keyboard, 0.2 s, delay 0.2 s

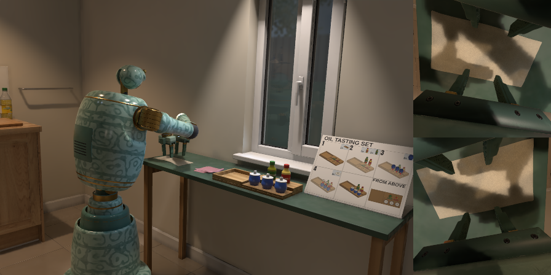R -153 492 2230, -6 100 -7, -73 0 69, 55. L -221 490 2157, 6 100 6, 73 0 -69, 55. Base. Camera 1314, 1 17 99, 100 -3 0

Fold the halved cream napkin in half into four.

R> f7 L> d1 f9 w1
